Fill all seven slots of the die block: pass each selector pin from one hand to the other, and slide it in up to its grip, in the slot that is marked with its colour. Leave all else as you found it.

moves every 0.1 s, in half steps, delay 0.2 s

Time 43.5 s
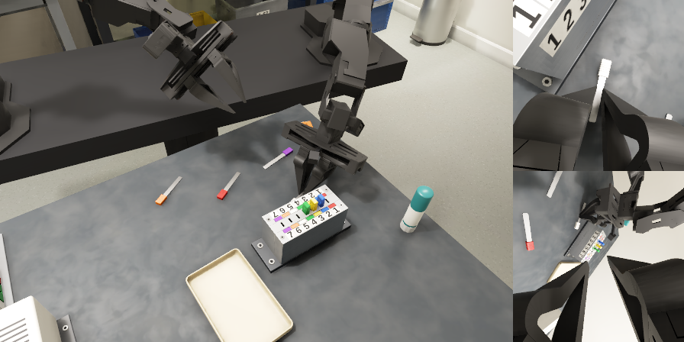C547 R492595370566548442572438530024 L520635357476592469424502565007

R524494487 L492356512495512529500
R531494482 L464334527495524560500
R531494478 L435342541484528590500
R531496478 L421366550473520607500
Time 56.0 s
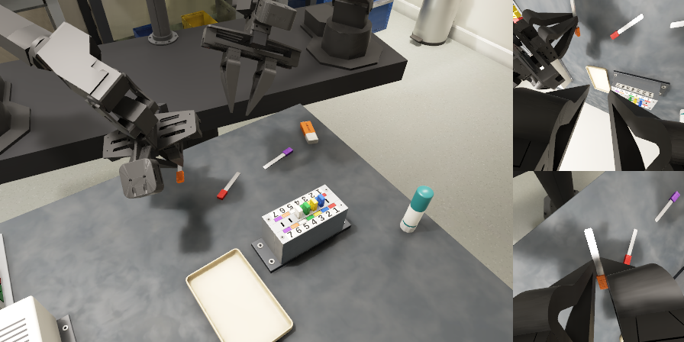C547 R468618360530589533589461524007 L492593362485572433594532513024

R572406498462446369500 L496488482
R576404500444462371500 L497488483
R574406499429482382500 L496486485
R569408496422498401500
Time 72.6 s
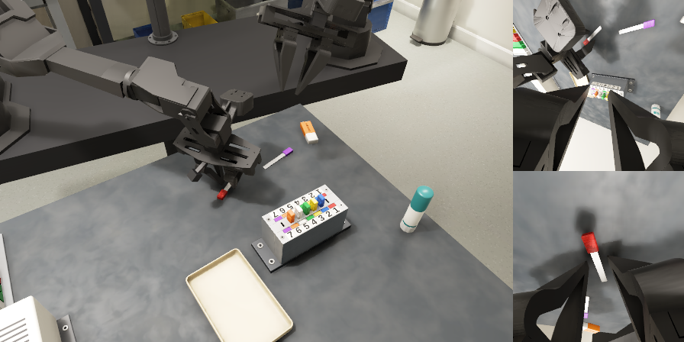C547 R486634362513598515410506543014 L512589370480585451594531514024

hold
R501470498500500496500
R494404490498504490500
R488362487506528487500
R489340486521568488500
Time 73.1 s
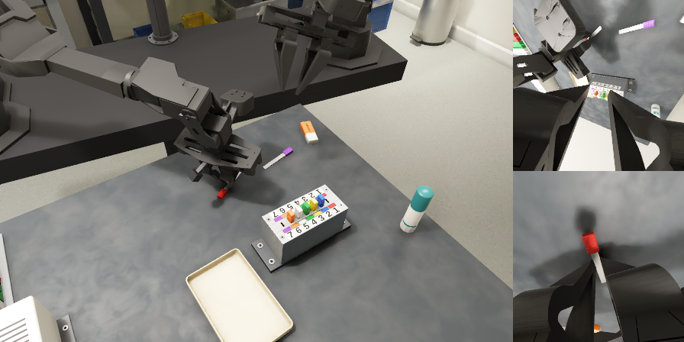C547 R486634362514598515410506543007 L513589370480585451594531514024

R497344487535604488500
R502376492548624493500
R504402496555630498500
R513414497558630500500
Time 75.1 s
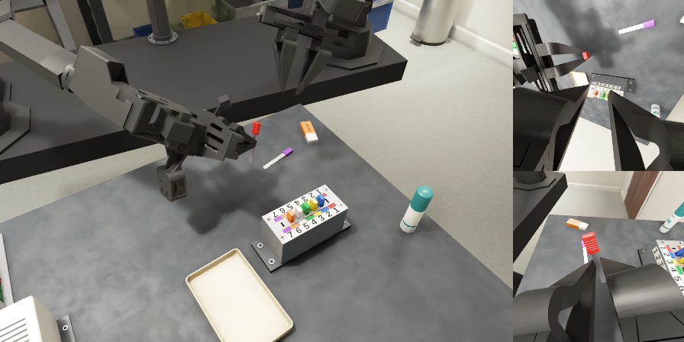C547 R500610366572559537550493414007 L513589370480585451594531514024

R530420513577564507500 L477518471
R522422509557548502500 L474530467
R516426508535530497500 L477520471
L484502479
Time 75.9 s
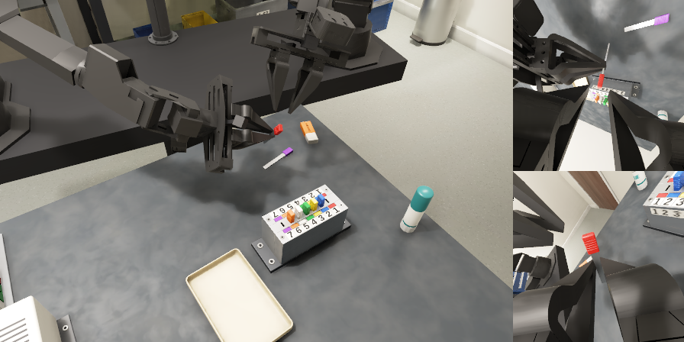C547 R506608368580551532505547412007 L509595366479584451594531514024

L494508477
L491518473496502503500
L492516471
L494506477
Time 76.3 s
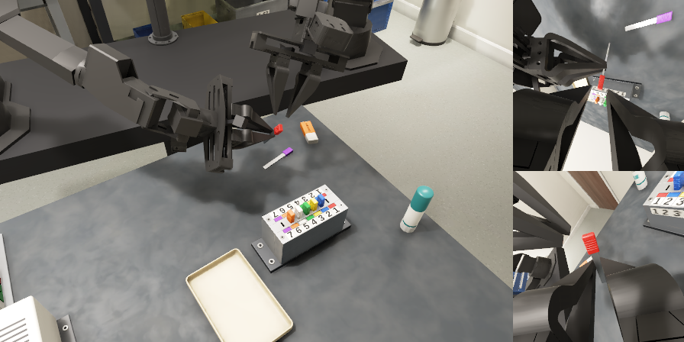C547 R506608368580551532505547412007 L509598365479585451594531513020

hold
hold
hold
L498480490494500504480
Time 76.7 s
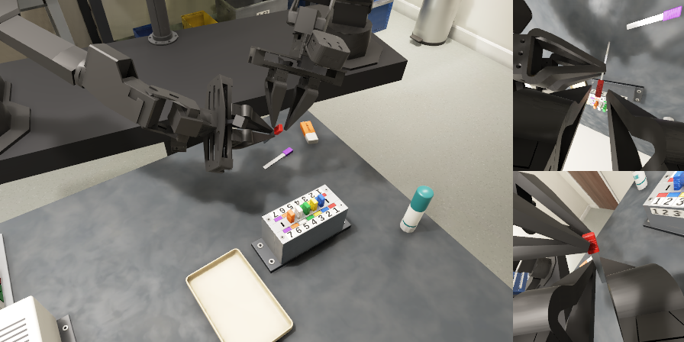C547 R506608368580551532505547412007 L508601363479585452594531513020

hold
hold
hold
R501432503497502487517
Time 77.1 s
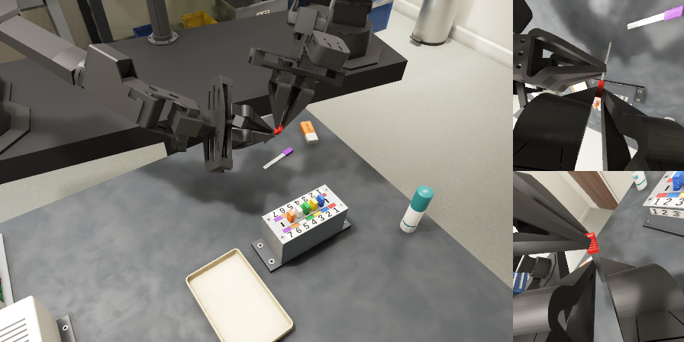C547 R506608368580551532505547412007 L508601363478585451594532513006

hold
hold
hold
R497430501
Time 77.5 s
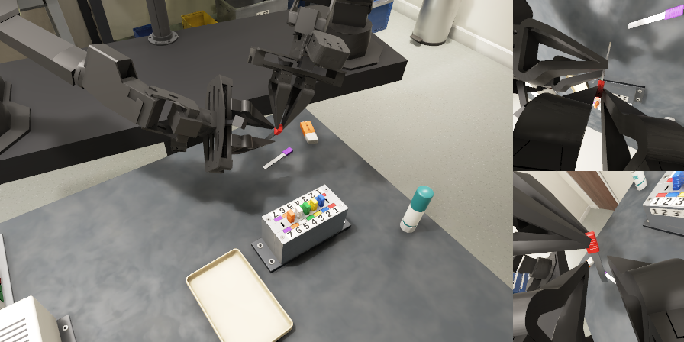C547 R506608368580551531504547412024 L508601363478585451594532513006

R475420492494498490500
R447406485488492492500 L503480490495498497500
R418394486470472498500 L513472482494486481500
R398390494445450508500 L528460467489470459500
R392400511421432523500 L541448449472450439500
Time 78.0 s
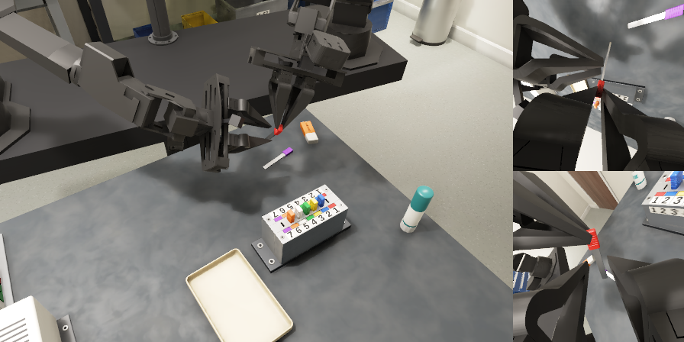C547 R502606367579552532506546411024 L509601362479585451594531513006

R391412522407424539500 L554440433451438428500
R393414527395428548500 L555442425432440430500
R394416530390436555500 L552452423423452439500
R399420528390450550500 L548464421432470457500
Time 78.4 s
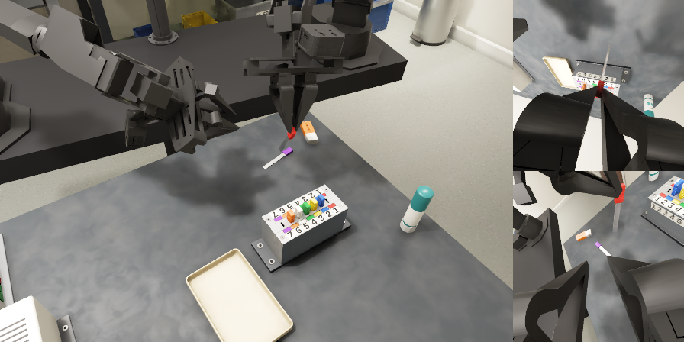C547 R486600369555576533534516407024 L516597355519578440593506537006

R408424523399462541500 L543474423446484473500
R427428517420472527500 L536486433
R443438512440482517500 L529492447481498493500
R463446506463490506500 L517492466
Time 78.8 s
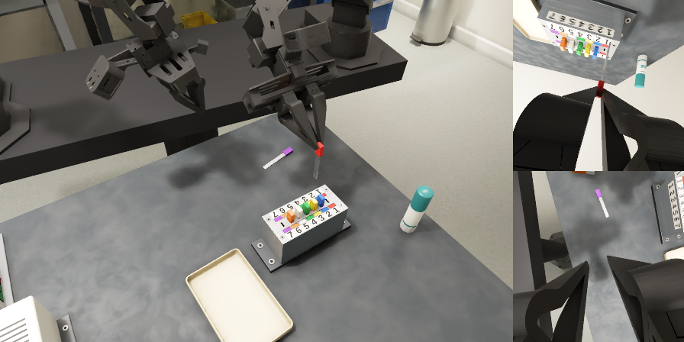C547 R471596372523597496559483421024 L523594344546548426585500553006

hold
R486454502
hold
L499478493
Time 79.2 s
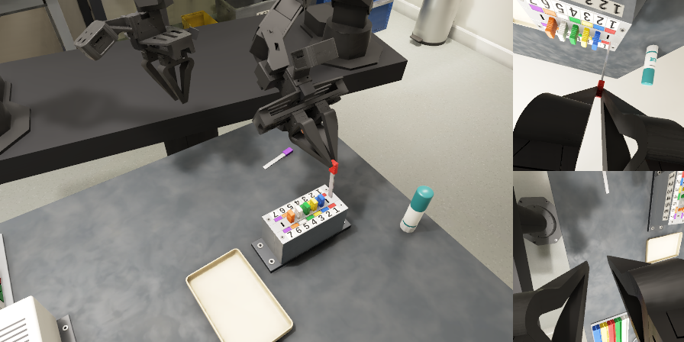C547 R466595373515596479566474430024 L526596340548545424585500553006

L500492496
L502504496496502503500
L500510500
L497512501
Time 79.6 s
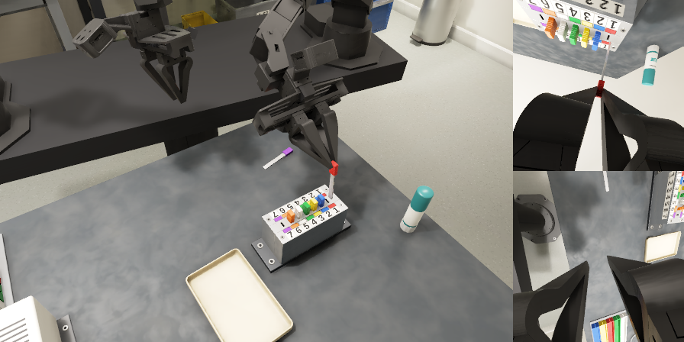C547 R466594373515596478566474430024 L526596340548544424584501553006

L492498498497500501500
L488490496496500503500
L489474504494500504500
L491462509
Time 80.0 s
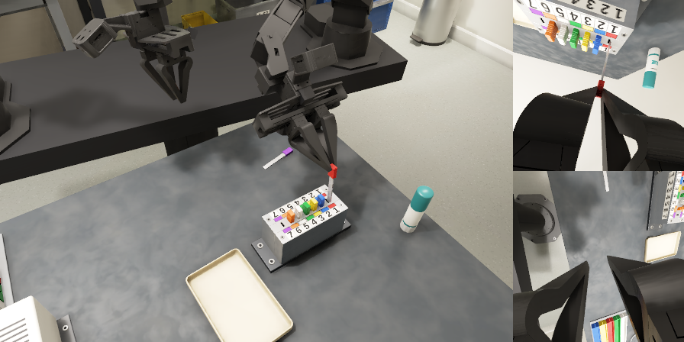C547 R466594373515596478566474430024 L526598340547544424585501553006

L497474505499500506500
L504494497505500507500
L506500492509498509500
L506498487511498510500
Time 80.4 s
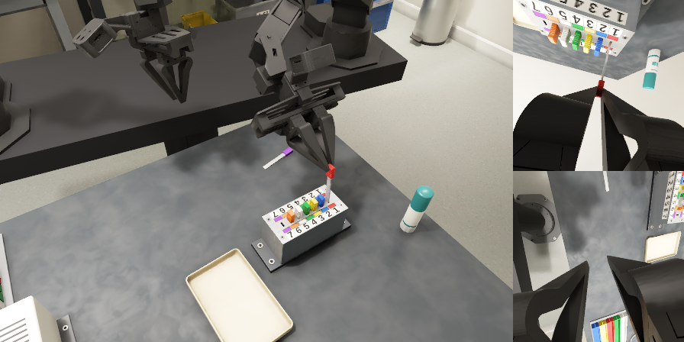C547 R466594373515596478566474430024 L525599340547545424585501553006

L505498489
hold
hold
hold
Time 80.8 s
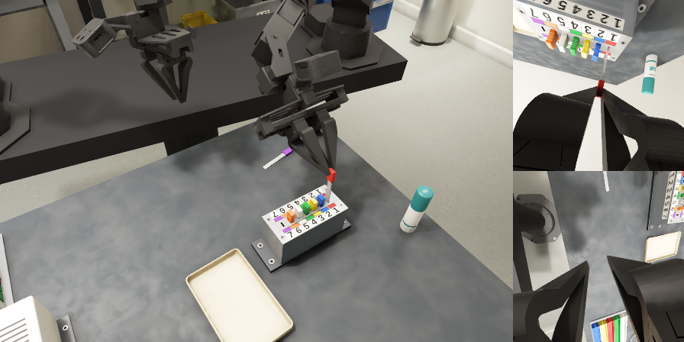C547 R466594373515596478566474430024 L526600339545551427585501553006

L502504501501500503500
L504520504503500504500
L504534506
L502544505504502502500
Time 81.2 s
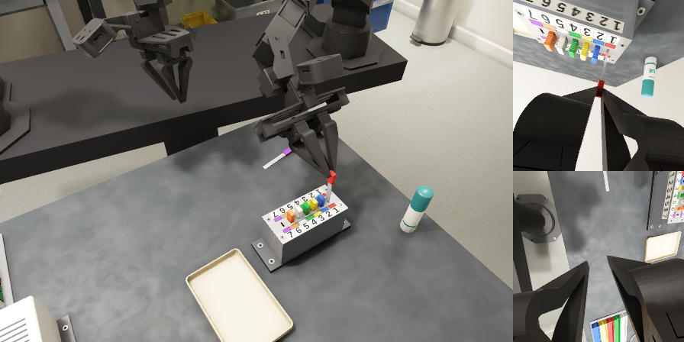C547 R466594373515596478566474430024 L526601339545552428584501554006

L502548505
L501554507
L502558505
L503564504
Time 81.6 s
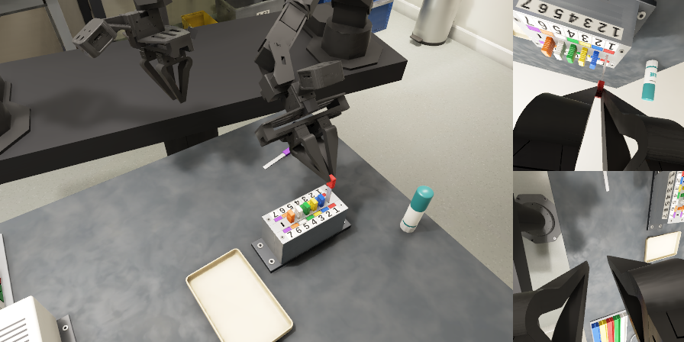C547 R466594373515596478566474430024 L526604339544551426585502552006

L503570504
L502568505
L502564505508498502500
L502554505
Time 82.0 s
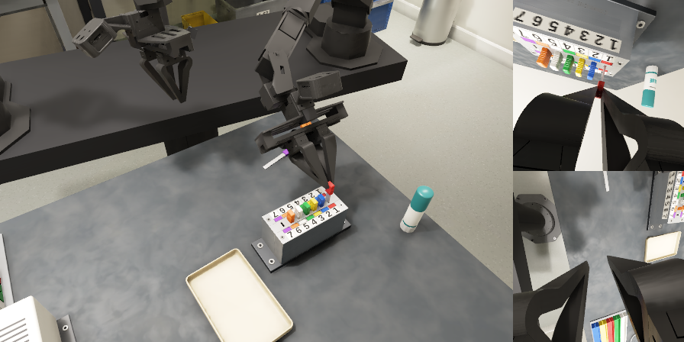C547 R466594373515596478566474430024 L526609339544552426585502552006

L504544506
hold
hold
R501472498478496500500 L502498501499498502500
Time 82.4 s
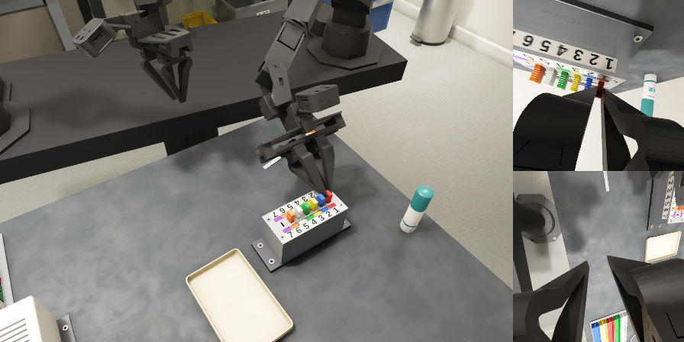C547 R466594373515596478566474430024 L526612338544552427585502552006

R506484496454488511500 L501468498495500502510
R513488496426480519500 L502462496494500504506
R522492496404470522500 L500458500
R522472496393462513500 L493438514
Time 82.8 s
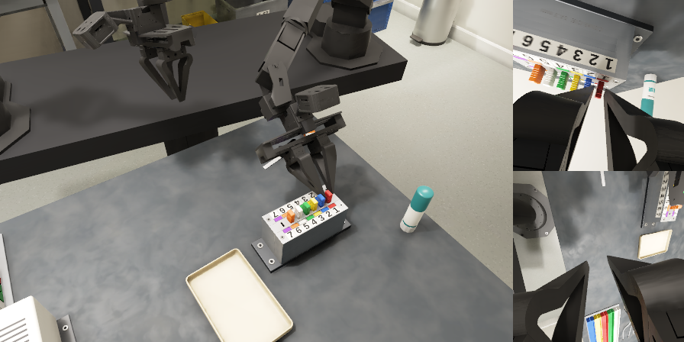C547 R466594372512592462571465439024 L526612339544552427585502553012

R521450497392456506500 L483416534494500504500
R522446500403452503500 L471398553503502499500
R521446502420452500500 L462394568517508493518
R517452502440458499500 L462436580550520480500
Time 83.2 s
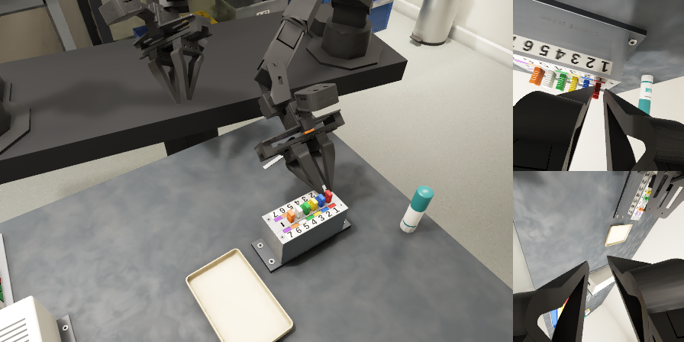C547 R469592371517560422583449479024 L525610342544554428585500552012

R512452504460468496500 L462488589580534473500
R505450503477480493500 L464510589597550475500
L466506586599562485500
L464490581593574497500
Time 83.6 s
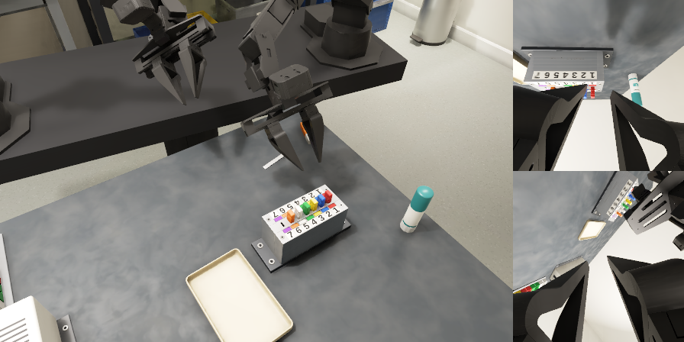C547 R472592371531539413586450509024 L520611355545571446589468532030

L467472575585584509500
L470478574577592521500
L471490575571594529500
L471508566556586535500
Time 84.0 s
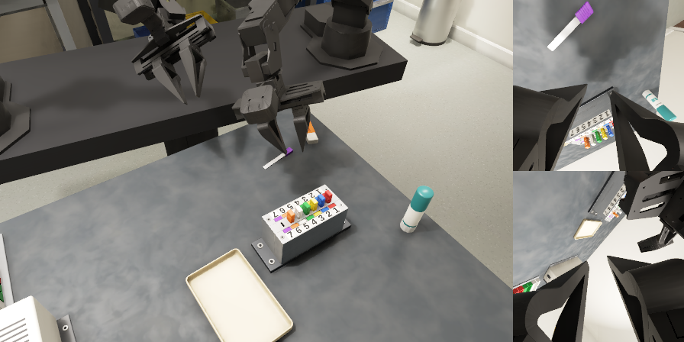C547 R472591371532537413586451511024 L515617368529593476589464471030

L474530556544572533500
L480538539528548525500
L489538521515526514500
L496528509
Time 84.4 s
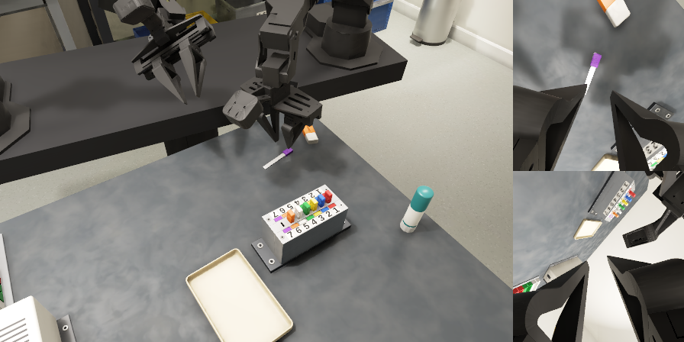C547 R472591371532537413586451511024 L511624378508600498570492429030

hold
hold
hold
L495518497499502502494
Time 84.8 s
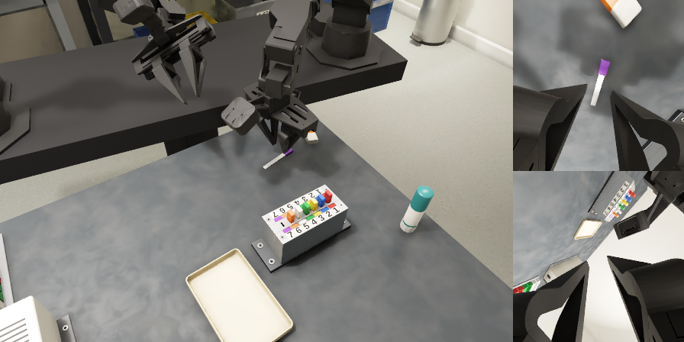C547 R472591371532537413586451511024 L510628379506600500567496426030

L489536495498502504500
L489548495
L494544495
L495528497497502501500
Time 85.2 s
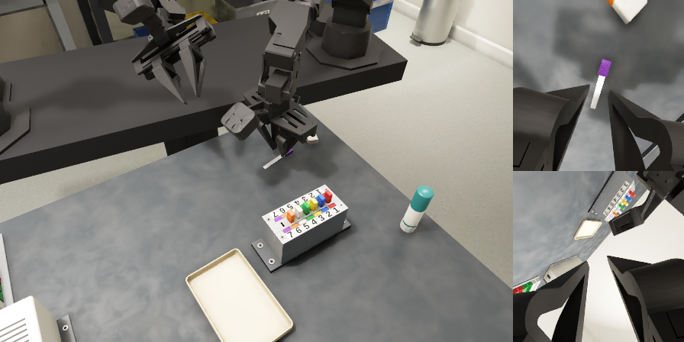C547 R472591372532537413586451511024 L510632379505600500567497426024

hold
hold
R497456501 L496510498499502502476
hold
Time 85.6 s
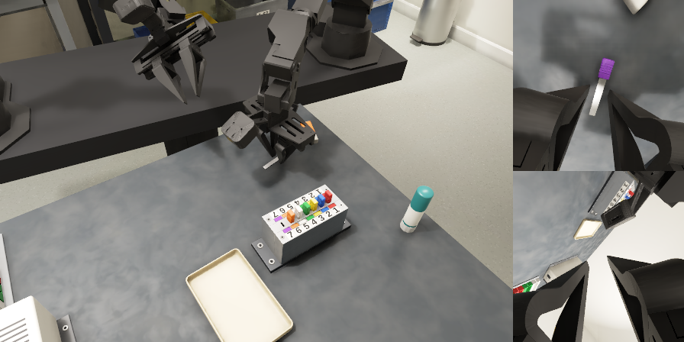C547 R472591372532537413586451511024 L509634378505600500567496426024

L497510501
hold
R499458502500498491500 L498498499499500502500
R507472504501500494500 L495446493496496504500
R518486504502500496500 L494392486493484510500
R531490509501500498500 L488380483501450521500
R542498510 L485386477510414534500
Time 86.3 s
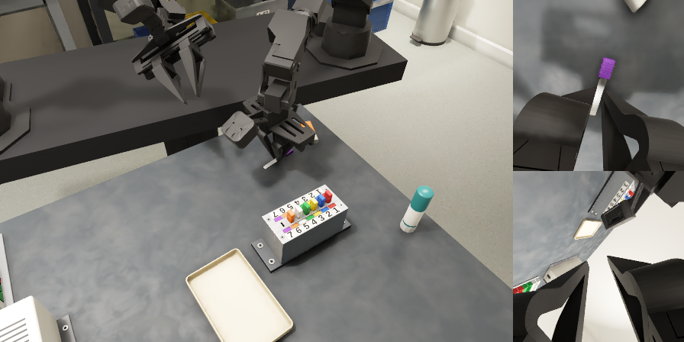C547 R472591372532538413586451511024 L509634378505600500567497426007

R554498513 L484404474518386545500
R561494517 L483420471525374548500
R565494517 L481434470530370548500
R567494513 L481444470537372547500
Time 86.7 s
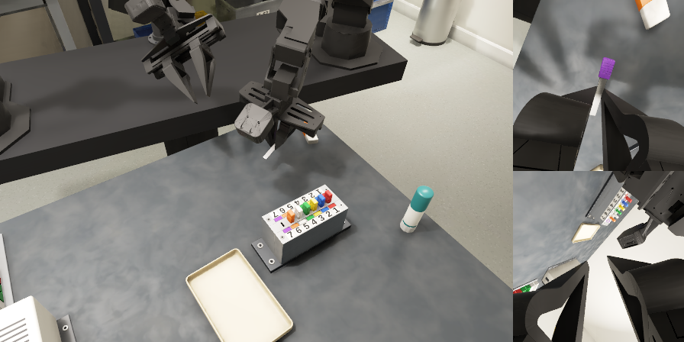C547 R478592373532538413587451511024 L507623376489599507592513463007

R564496503499502497500 L481456475545374545500
R557496493 L482460478552376544500
R547496481500502496500 L484450479557378546500
R538494472500500496500 L485436477559380547500
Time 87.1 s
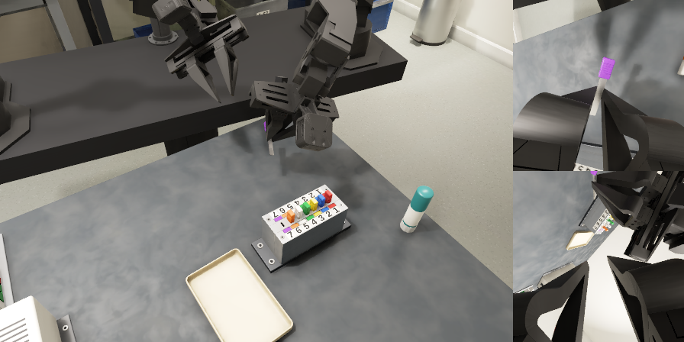C547 R488593375532538413587452511024 L504617373460591510587535536007

R529492468498500495500 L484428474563384549500
R522490469 L483422471564388547500
R516488472 L482422473562400546500
R512488477497498496500 L485426477555414543500
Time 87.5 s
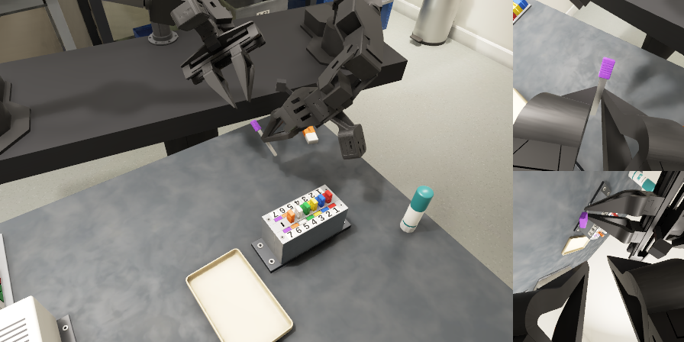C547 R493595372532538413587451510024 L502615370435576506536524590007

R508486484 L489434481542436537500
R508486488 L496438487526454529500
R506486492 L497442492511472519500
hold
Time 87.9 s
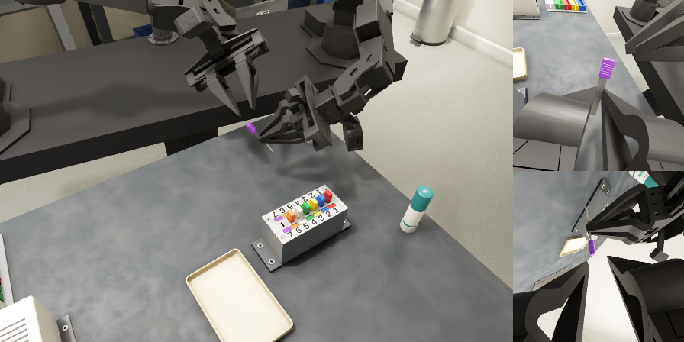C547 R495596368532538413587451511024 L499611367420560496488491599007

hold
hold
R509488482497500496496
R514494471
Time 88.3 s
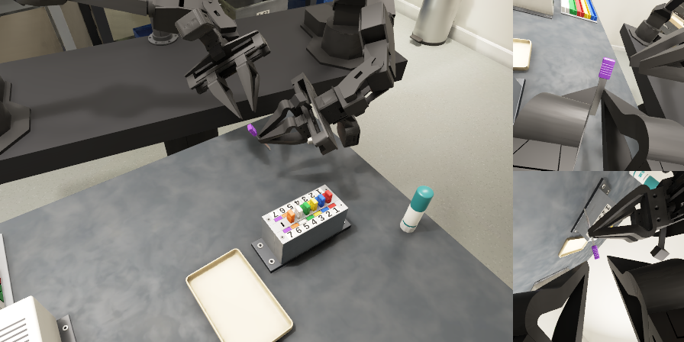C547 R495597368532538413587451511024 L499611367419558494483486598007

R515498461
R514498462499502497500
R510492471
hold
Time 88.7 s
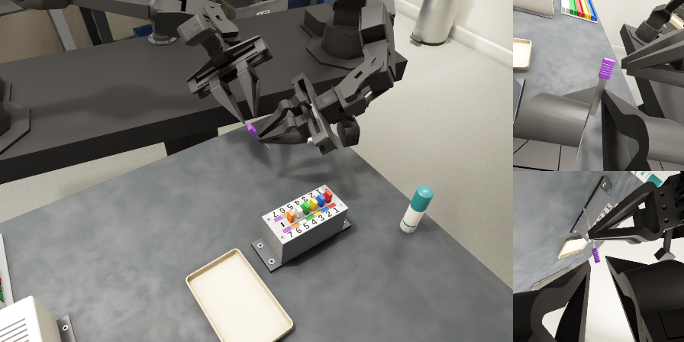C547 R496598365532538413587452510020 L499611367419558494483486598007

hold
R506482496
hold
R505482498500498496480
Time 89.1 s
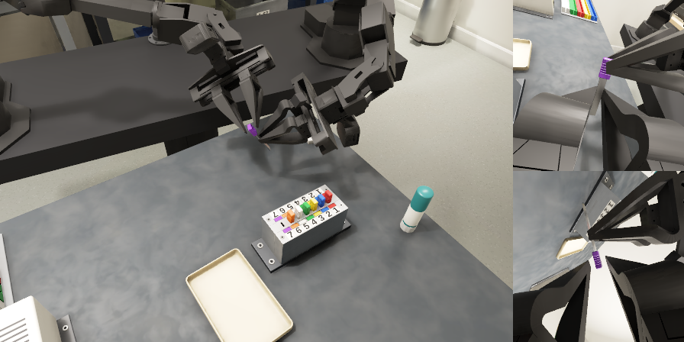C547 R496599362531538413587452510020 L499611367419558494483486598007

hold
hold
hold
L500448496492498503517
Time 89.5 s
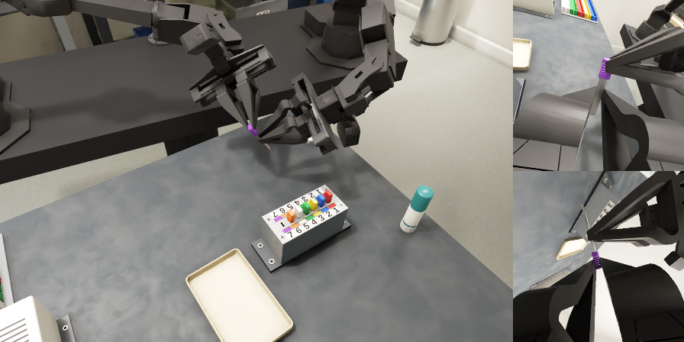C547 R497599362531538413587452510006 L499611367419558494483486598007

hold
hold
hold
L504446497
L521440502488502501500
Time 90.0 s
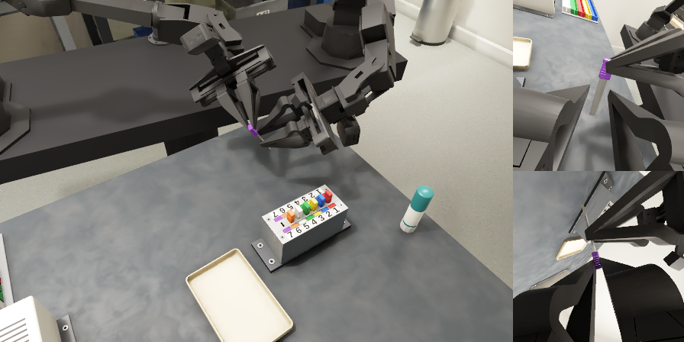C547 R497600362531538413587452510006 L499611367419558494482485597024

R503476495497498496500 L543430508
R504450470487488504500 L570416512489502499500
R508422439474476516500 L588406517489502499500
R517404399459462533500 L590408521
R525390369450454542500 L586416525
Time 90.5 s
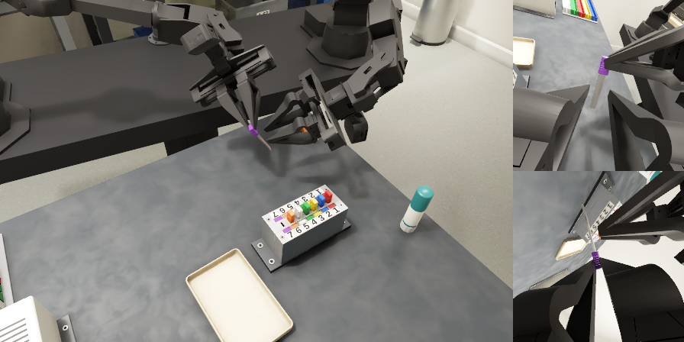C547 R497600361533537413588455514006 L505608368419558494483486597024

R531410366451454545500 L566430524
R534444374458462539500 L547440519
R535468394469474527500 L525448513
R539488412481484515500
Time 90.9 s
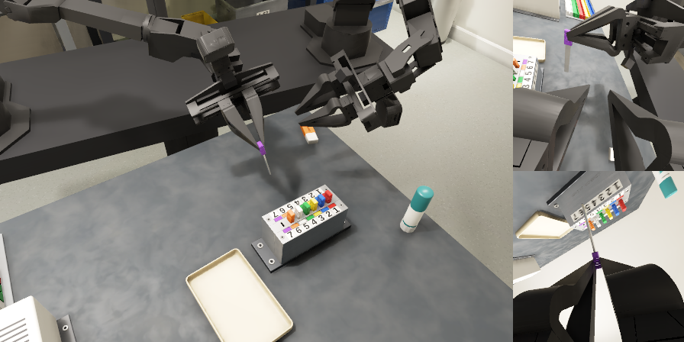C547 R502595343544528415590487542006 L518601371419559494483486598024

R536504433 L505456507
R529500452
R517490470497498496500
hold
